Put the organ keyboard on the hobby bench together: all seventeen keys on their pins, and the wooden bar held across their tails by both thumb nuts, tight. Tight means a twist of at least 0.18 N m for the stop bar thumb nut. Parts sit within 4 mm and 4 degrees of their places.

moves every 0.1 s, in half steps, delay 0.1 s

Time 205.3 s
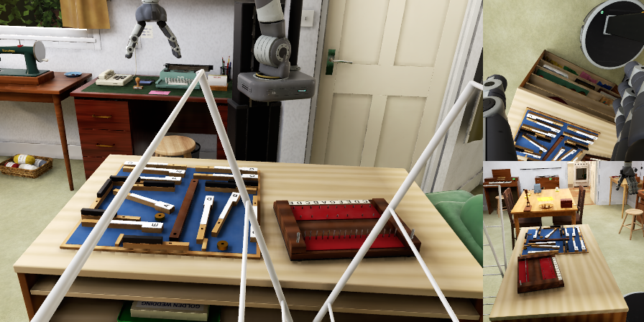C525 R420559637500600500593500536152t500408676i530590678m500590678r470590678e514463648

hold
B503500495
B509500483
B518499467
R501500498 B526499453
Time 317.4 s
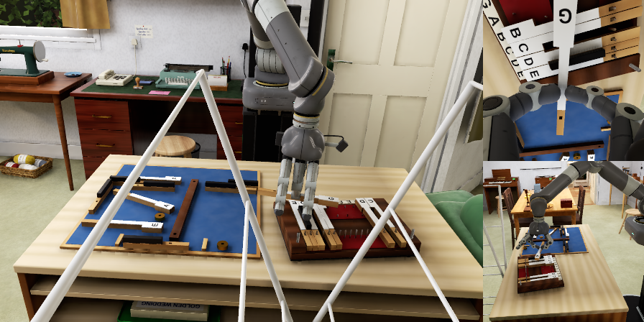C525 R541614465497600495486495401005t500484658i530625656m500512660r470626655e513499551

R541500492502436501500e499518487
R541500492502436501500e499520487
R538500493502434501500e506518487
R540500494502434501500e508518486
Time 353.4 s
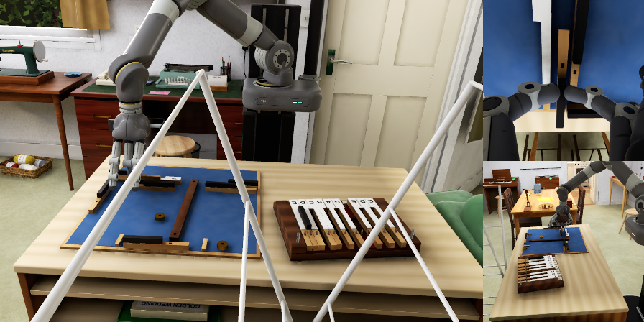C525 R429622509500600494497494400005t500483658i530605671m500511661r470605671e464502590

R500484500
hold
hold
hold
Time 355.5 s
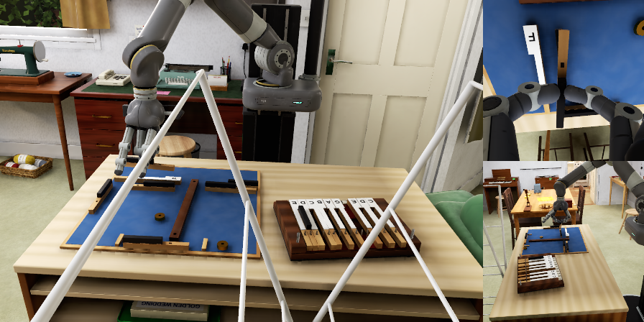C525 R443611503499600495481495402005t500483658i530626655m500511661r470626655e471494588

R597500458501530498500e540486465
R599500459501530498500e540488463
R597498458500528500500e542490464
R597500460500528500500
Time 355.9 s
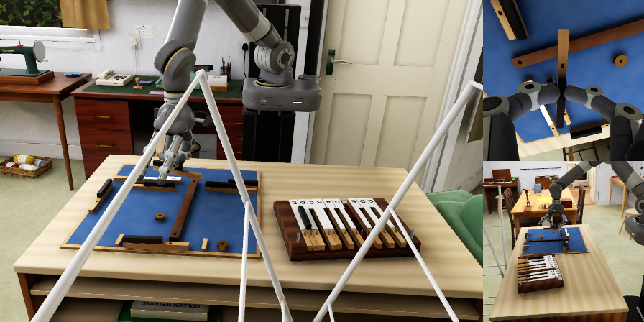C525 R465611494499600496460496409005t500483658i530626655m500511661r470626655e480491581

R597500460500530500500
R597500458499530497500
R597498458499530497500
R595500459500530500500
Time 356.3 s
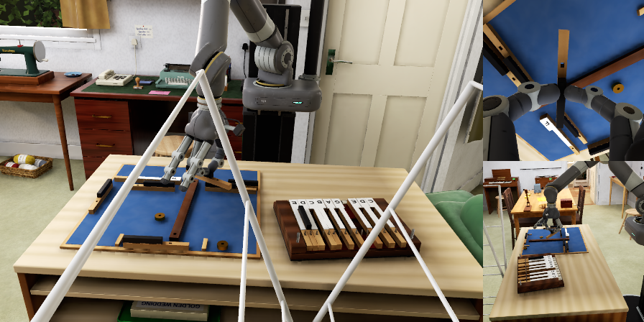C525 R487611485499600496440496420005t500483658i530626655m500511661r470626655e491490572

R597500458500528500500e544508460
R597500458500528500500e543512462
R597498460500530500500e548514460
R597500460501530498500
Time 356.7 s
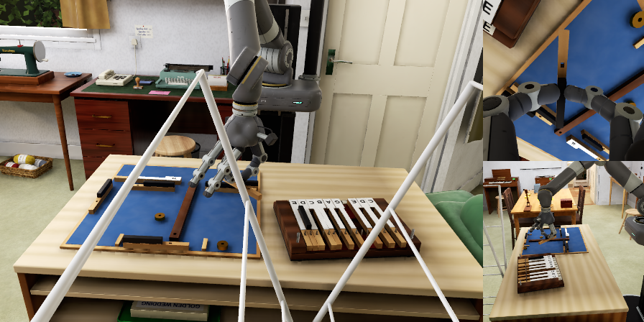C525 R508611475498600497423496436005t500483658i530626655m500511661r470626655e501491563

R597500458501528498500
R595500459500528500500
R597500460500530500500
R597498458498530499500
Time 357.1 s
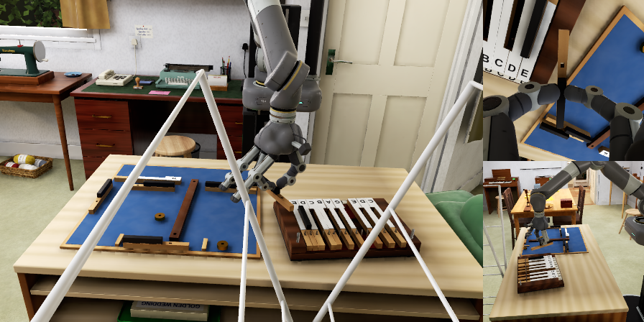C525 R530611466497600499410497456005t500483658i530626655m500511661r470626655e513496554

R597500458498528499500e554534463
R597500460500528500500e556538463
R591504462500528500500e559540465
R578514467500524500500
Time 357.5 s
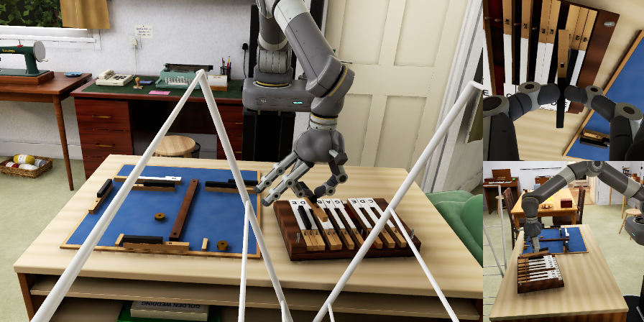C525 R551611457497600500403497478005t500483658i530626655m500511661r470626655e526503546

R560524474498518499500
R538522484498510499500
R517516492498504499500
R505506498
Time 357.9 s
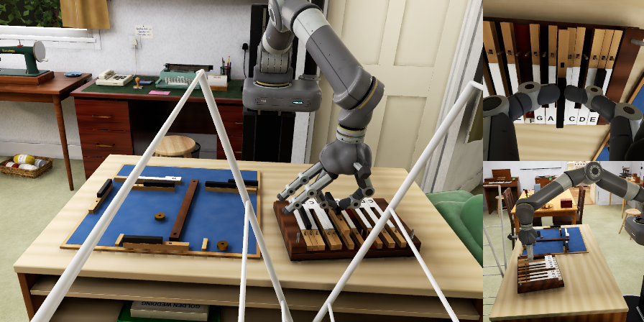C525 R563615452497600500401497489005t500483658i530626655m500511661r470626655e536511540

R500502500
R500500500501500498500
hold
R498500499500502500500
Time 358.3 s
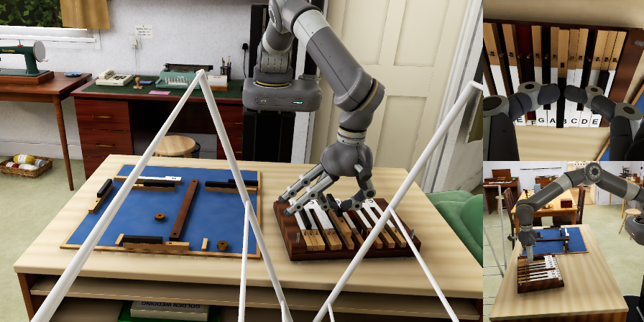C525 R564616452498600500401498490005t500483658i530626655m500511661r470626655e536512540

hold
R500498500
hold
R500502500502500501500
R500504500501498503500
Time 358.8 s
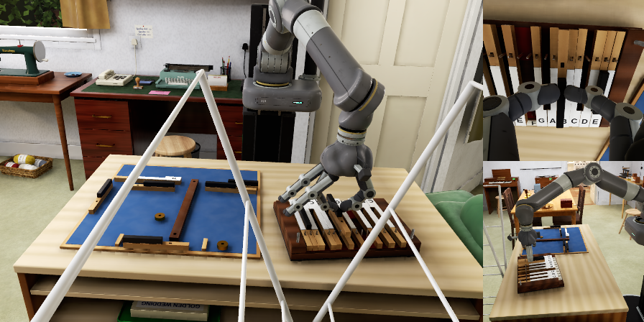C525 R563616452498600500400498491005t500483658i530626655m500511661r470626655e536512540

R500510500
R499514502
R500518500
R500520500
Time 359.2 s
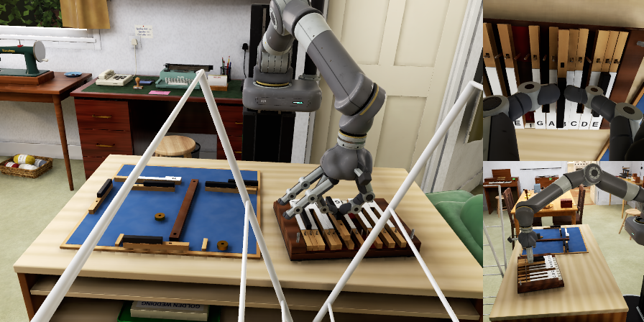C525 R563619452497600500401497490005t500483658i530626655m500511661r470626655e537514539

R502520501
R500520500
R500516500
R500510500
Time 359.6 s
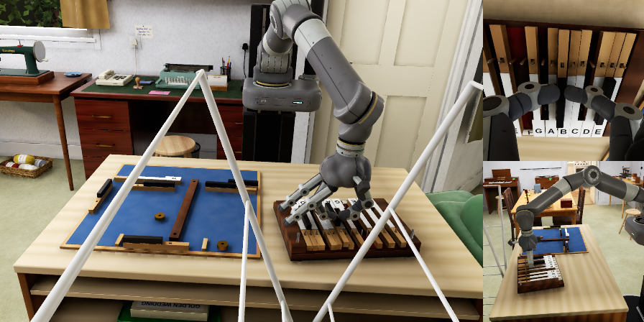C525 R563623452497600500401497490005t500483658i530626655m500511661r470626655e537516538

R500504500
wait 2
Rt500504498m500493497
Rt500502499m500498499
Rt500499500m500501500
Rt500498500m500503500
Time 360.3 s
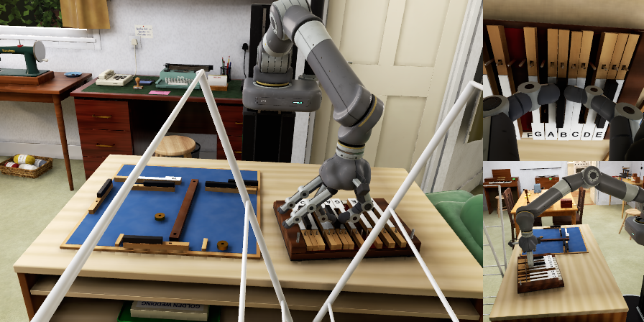C525 R563624452497600500401497490005t500483658i530626655m500511661r470626655e537516538

Rt500496500m500504500
Rt500497500m500506500
Rt500499500i500499501m500504500r500499501
hold
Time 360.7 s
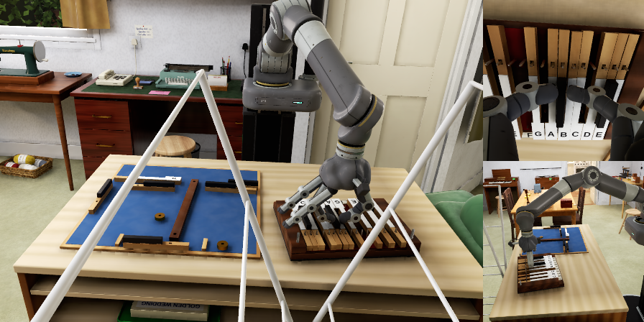C525 R563624452497600500401497490011t500480658i530626655m500515661r470626655e537516538

R499498502
R497492501500502500500i500499501r500499501
R495482502500504500500m500500499
R478470510500508500500
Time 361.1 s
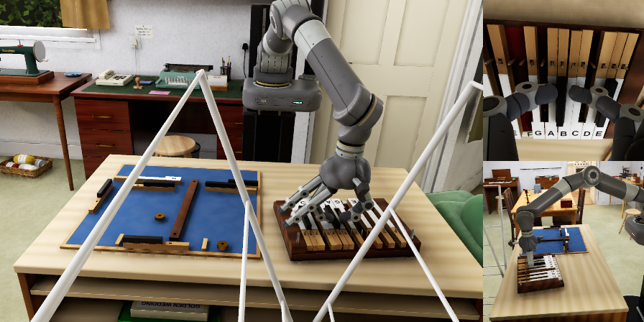C525 R563623452497600500401497490014t500480658i530625656m500517661r470625656e537516538

R459464519500516500500
R435474528502526501500e460462522
R417490535502532501500
R406500539501536498500
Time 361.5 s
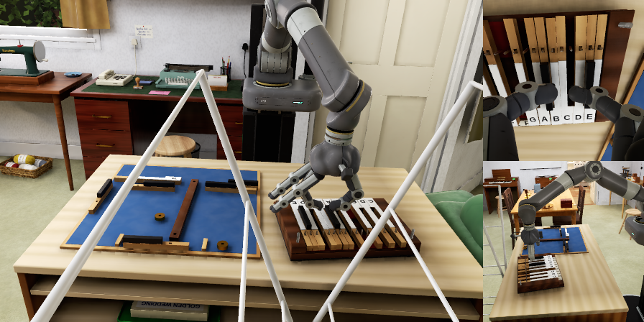C525 R555617456497600501400497503013t500480658i530625657m500517660r470625657e532508542

R403500542501538498500
R401498541502540501500
R403500540502540501500
R403500542502538501500
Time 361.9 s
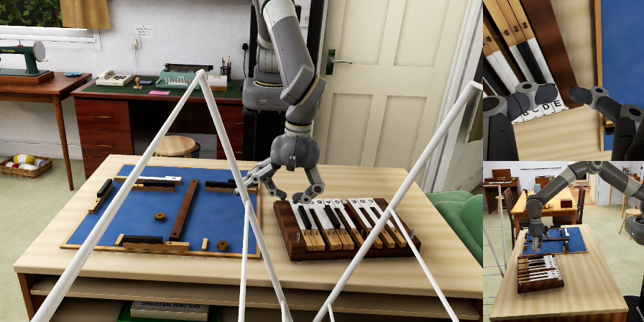C525 R533617465498600502405497532013t500480658i530625657m500517660r470625657e522500549

R402500544502538501500e461478529
R403498542502540501500e462482527
R403500540502538501500e464484526
R403500540501538503500e467486525
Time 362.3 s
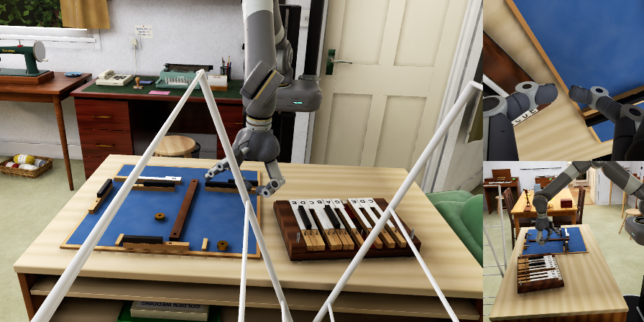C525 R511617474498600503419497559013t500480658i530625657m500517660r470625657e513494555

R401500541501538503500
R401498541502538501500
R402500544502540501500
R403500542500540500500
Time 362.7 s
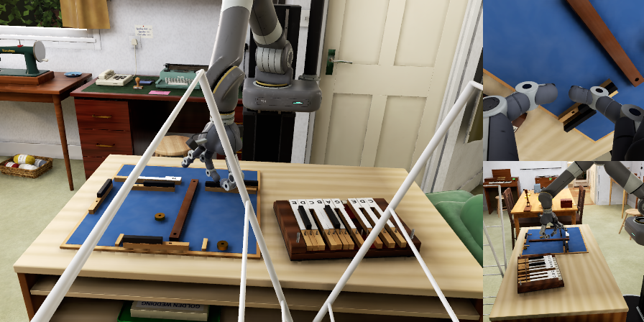C525 R490617483498600504440496580013t500480658i530625657m500517660r470625657e506492560

R403500540499538502500
R403500542501538503500e466500518
R403500542502538501500
R403500542500538500500
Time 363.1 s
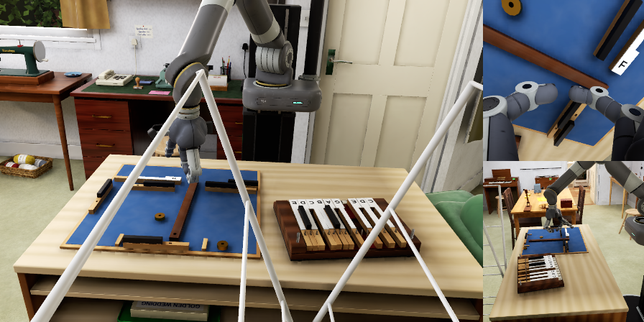C525 R468617493499600505467495594013t500480658i530625657m500517660r470625657e499491565

R408504540499538502500
R421516535501532503500
R438526527502524501500
R460524515500516500500
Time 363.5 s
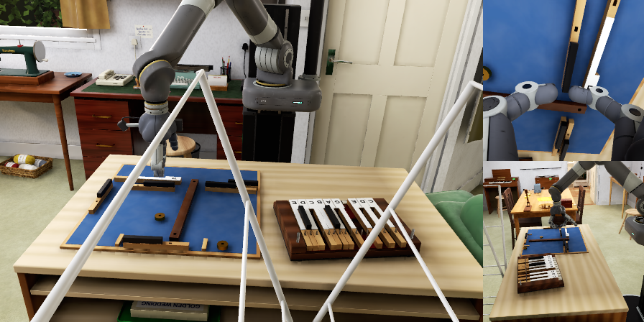C525 R448618502500600505495495600013t500480658i530625657m500517660r470625657e492494567

R482516507499508502500
R495506502
R500502500
hold
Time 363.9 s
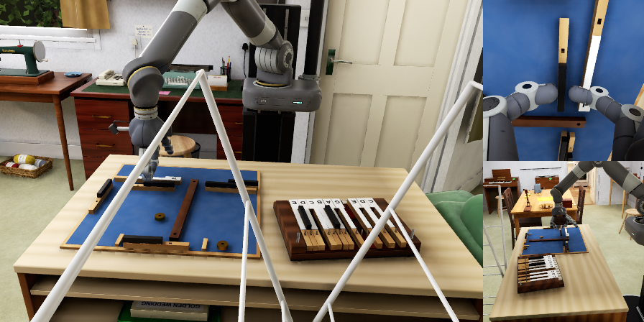C525 R442622504500600505503495600013t500480658i530625657m500517660r470625657e489496566

hold
R502508501
R501516503
R499522502
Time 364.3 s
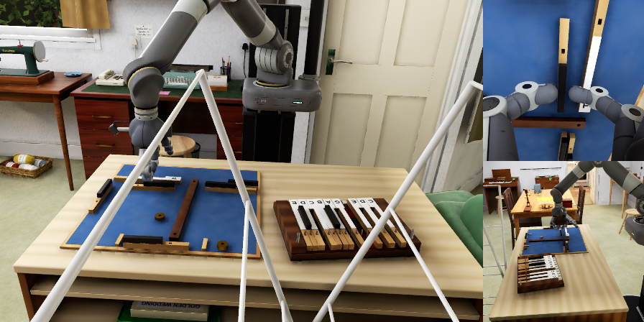C525 R442623504500600505503495600013t500480658i530625657m500517660r470625657e489496566

R500520500e488512497
R500516500
R500512500500500500500
hold
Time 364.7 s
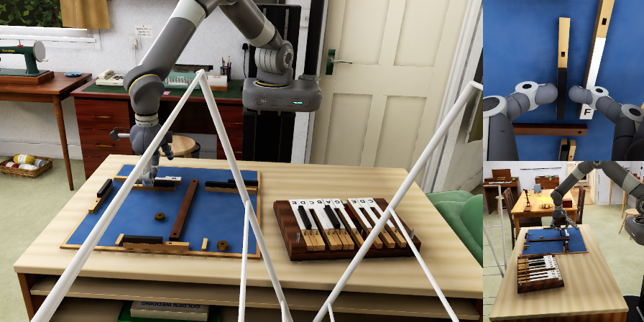C525 R442627504500600505503495600013t500480658i530625657m500517660r470625657e487499565

R501504498
hold
hold
hold
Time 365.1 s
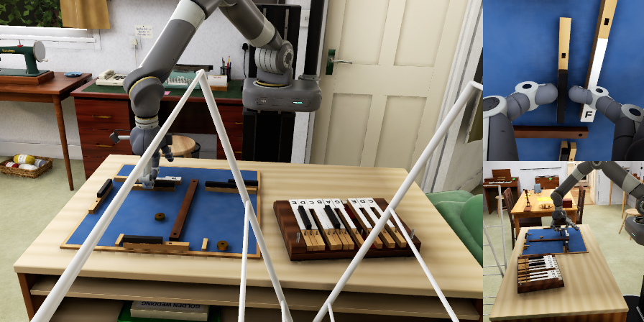C525 R442629504500600505503495600013t500480658i530625657m500517660r470625657e487499565

Rt500505499m500495500
hold
Rt500505500
Rt500504500m500495500
Rt500499500m500499500
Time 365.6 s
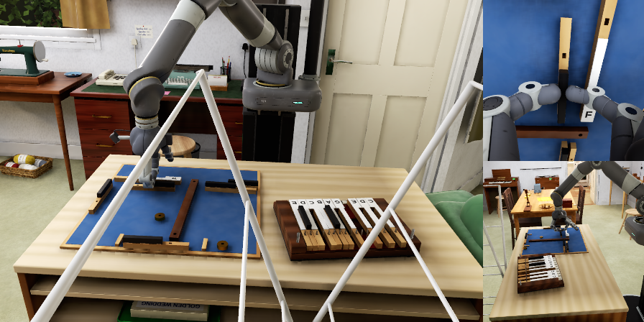C525 R442629504500600505503495600005t500485658i530625657m500513660r470625657e487499565

Rt500500498i500497502m500496497r500497502
Rt500503497i500493506m500493495r500493506
Rt500504497i500493506m500492495r500493506
R500498500t500505497i500492506m500493496r500492506
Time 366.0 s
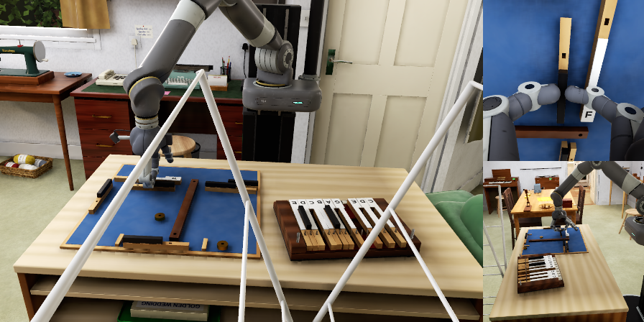C525 R442629504500600505503495600005t500484658i530621660m500512659r470621660e487499565

R500494500t500506497i500492506m500492496r500492506
R500486500i500492506r500492506
R500476500i500492505r500492505
R500470500i500492505r500492505
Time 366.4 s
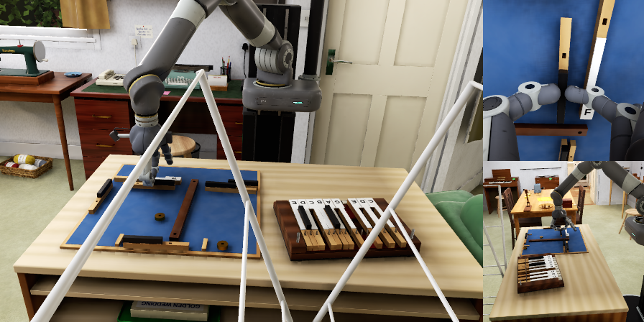C525 R442627504500600505503495600005t500484658i530611668m500512660r470611668e487499565

R500466500i500492505r500492505
R502470501i500492505r500492505
R500476500i500493504r500492504
R500486500
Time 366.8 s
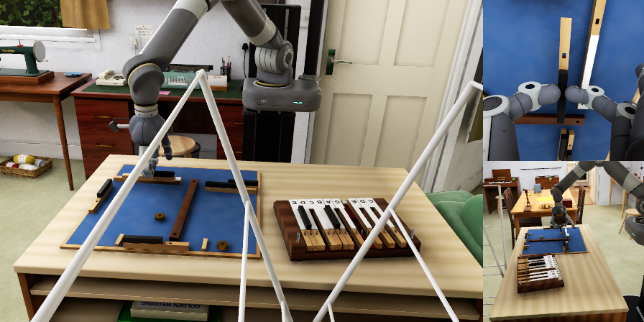C525 R442620504500600505503495600005t500484658i530601674m500512660r470601674e489495567

R500494500
Ri500498500r500497501
hold
Ri500498501m500492496
Ri500506497r500506497
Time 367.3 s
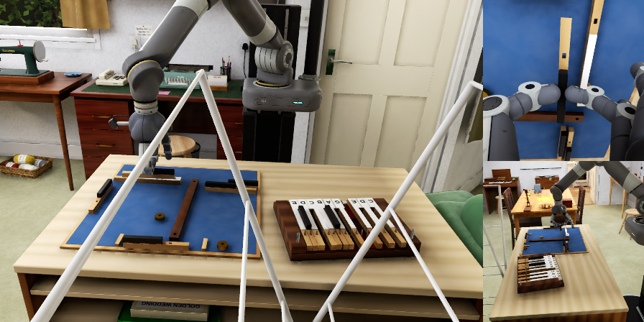C525 R442619504500600505503495600005t500484658i530597675m500512660r470595676e490494567

hold
Ri500506497r500506497
Ri500506497r500506497
Ri500506497r500506497
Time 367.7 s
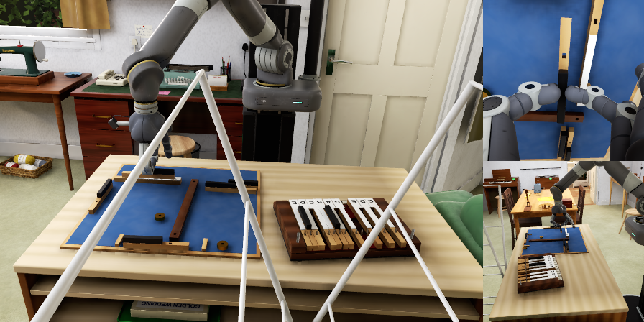C525 R442619504500600505503495600005t500484658i530603672m500512660r470601673e490494567

Ri500506496r500506497
Ri500506496r500506496
Ri500506496r500506496
hold
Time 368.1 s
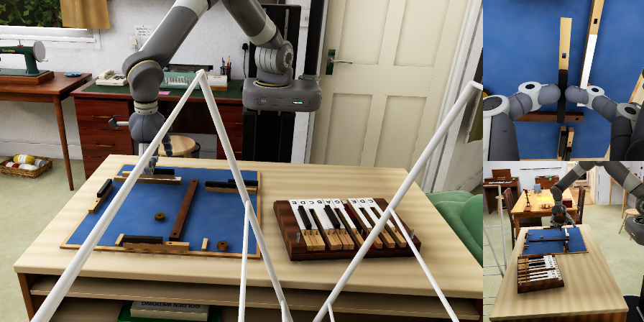C525 R442619504500600505503495600005t500484658i530610668m500512660r470608669e490494567

hold
R503492499500498500500i500514489r500514490
R511482494500494500500
R532468486500486500500r500511491
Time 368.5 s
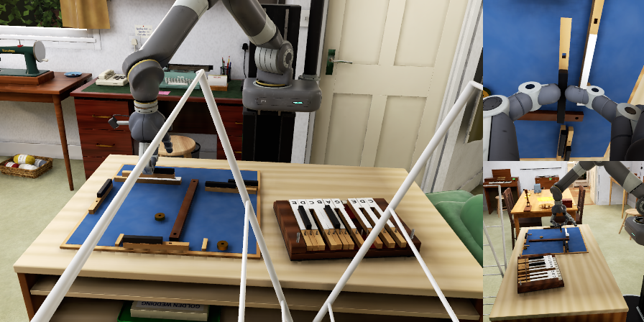C525 R443617504500600505501495600005t500484658i530620661m500512660r470619662e490494567

R554460476500478500500r500504496
R576472468500468500500r500504496
R588488460501462498500e527490494
R594498456501460498500e525496489
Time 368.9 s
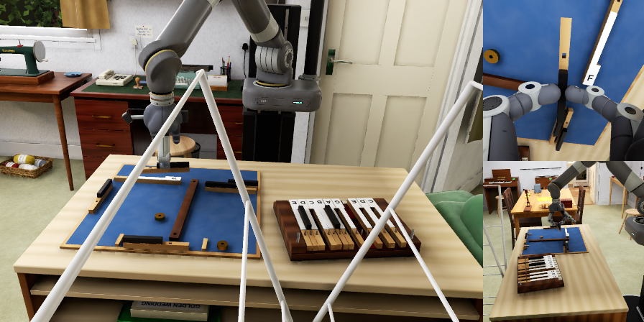C525 R456611498499600505481495598005t500484658i530626656m500512660r470624658e496490568

R596498457501458498500e528496486
R597498458501458498500e529498484
R596500457500458500500e530502483
R596502457499458497500e528504482
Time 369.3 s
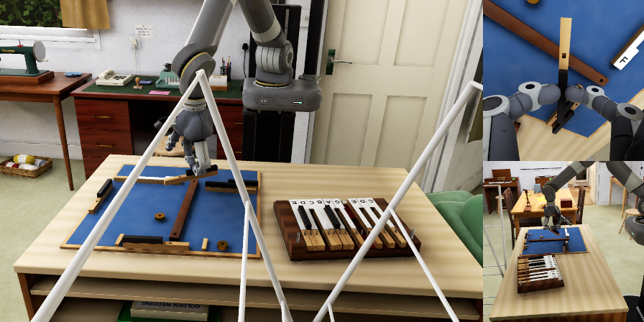C525 R477611488498600505451495587005t500484658i530626656m500512660r470624658e502489565

R596500457499460497500e527506479
R596498457499460497500e528510477
R596500457498458499500e528514477
R596500457498458499500e528514475
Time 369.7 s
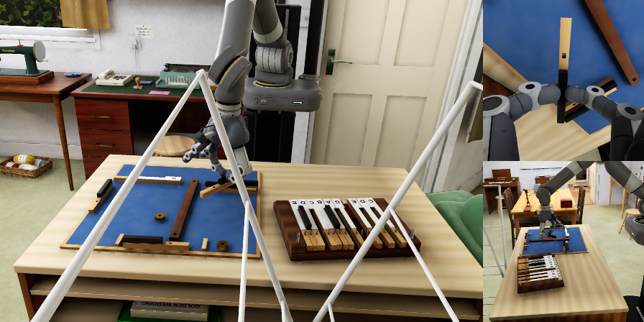C525 R499611478498600504426496567005t500484658i530626656m500512660r470624658e508490560

R596500457499460497500e529516474
R596500457499460497500e530520472
R596500457498458499500e530524472
R596500457498458499500
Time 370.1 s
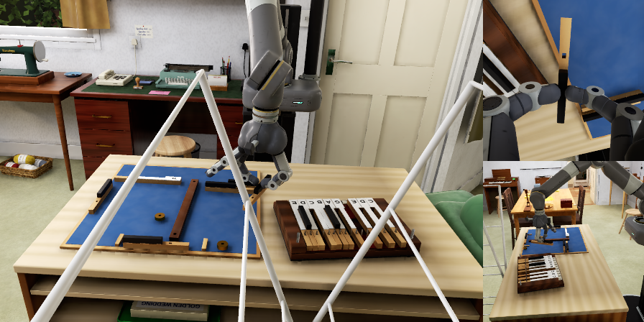C525 R520611469498600503408497540005t500484658i530626656m500512660r470624658e515494554

R596500457499460497500
R595500459499460497500
R590502459496460498500
R579512465496466498500
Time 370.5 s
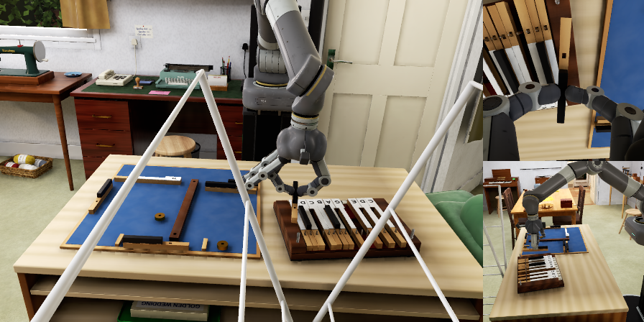C525 R541611459498600502400498509005t500484658i530626656m500512660r470624658e523501547

R560524474498474499500
R538524484498484499500
R517516492498492499500
R505506498
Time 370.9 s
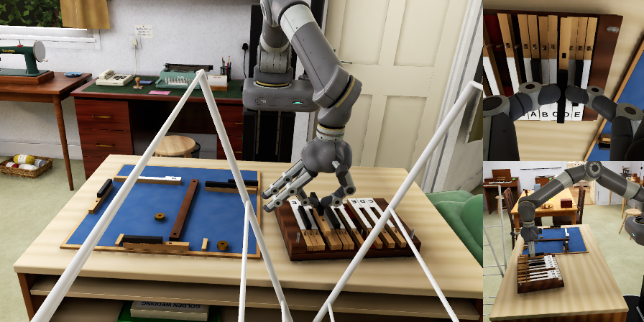C525 R553615454498600501400498491005t500484658i530626656m500512660r470624658e530508542

hold
R500500500
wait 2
R500502500
R500506500
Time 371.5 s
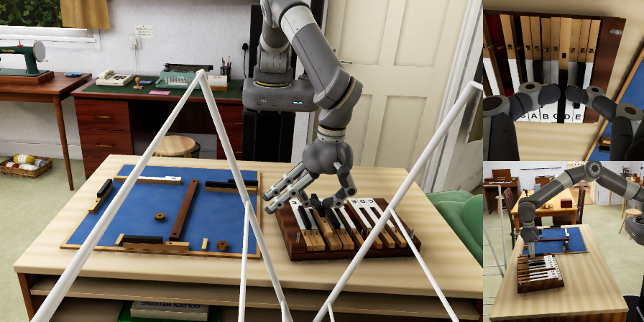C525 R553616454498600500400498491005t500484658i530626656m500512660r470624658e530509542

R500510500
R500514500
R500518500e492510494
R500522500
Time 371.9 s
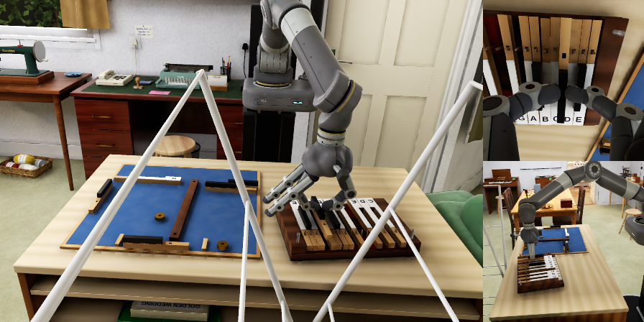C525 R553618454498600500400498491005t500484658i530626656m500512660r470624658e530510541

R497520501
R499518502
R502514501
R500512500
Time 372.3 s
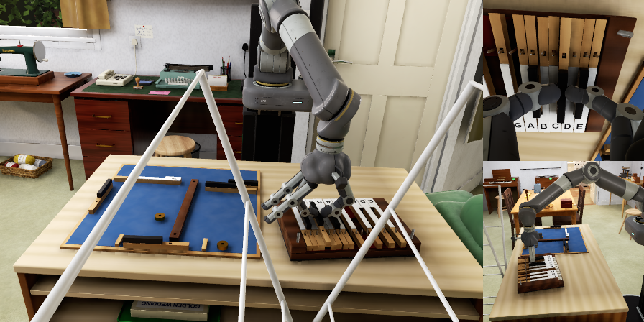C525 R553623454498600500400498491005t500484658i530626656m500512660r470624658e529512540

hold
R500500500
hold
hold
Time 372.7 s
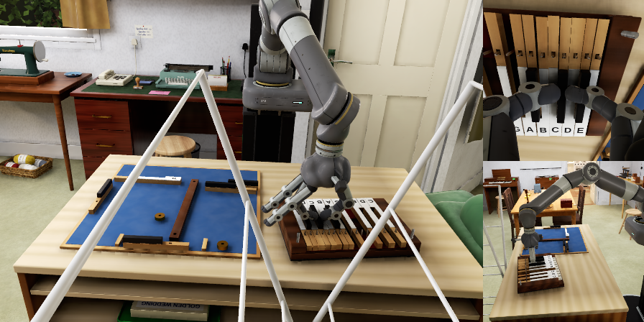C525 R553624454498600500400498491005t500484658i530626656m500512660r470624658e529513540

R500500500t500504498m500494497
Rt500501499m500498499r500501499
Rt500499500m500501500r500501500
Rt500498500m500502500
Rt500496500m500504500
Rt500497500i500499500m500504500
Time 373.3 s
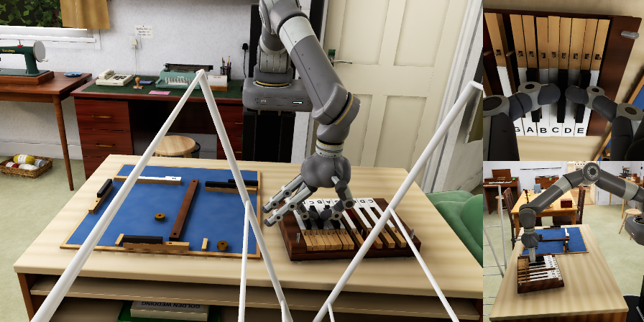C525 R553624454498600500400498491006t500483658i530626656m500513660r470624658e529513540

Ri500499501
Rm500502500
R500498500m500502501
R497492501
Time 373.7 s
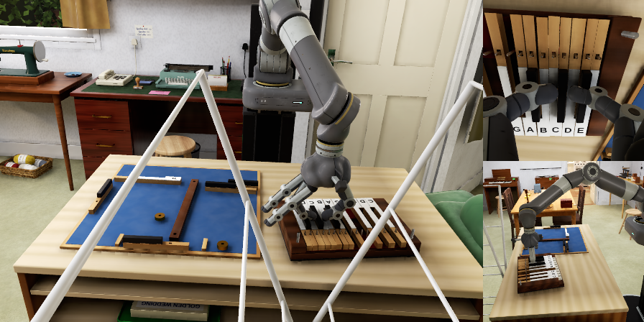C525 R553624454498600500400498491012t500481658i530626656m500516659r470624657e529513540

R494482504500498500500
R480470511500492500500
R462466520501486498500
R440476532501478498500
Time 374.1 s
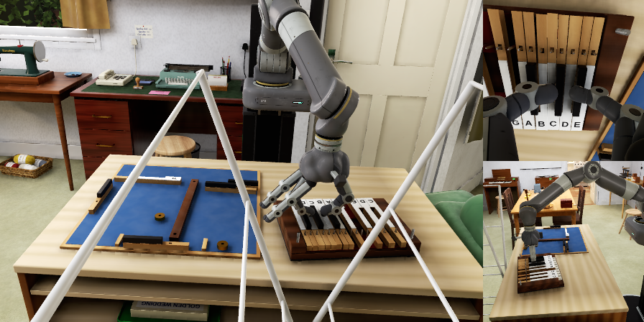C525 R551620455498600500401498488014t500480658i530625657m500517660r470624657e528510541

R420490541500472500500
R412498546502470501500
R408498549502468501500e438472536
R408500549501468498500
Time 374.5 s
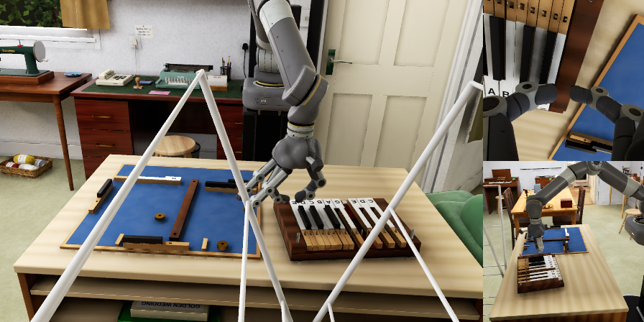C525 R535617463499600500405499468014t500480658i530625657m500517660r470624657e517501549

R406500550501468498500
R406500548502468501500
R408500549502468501500
R408500549502468501500
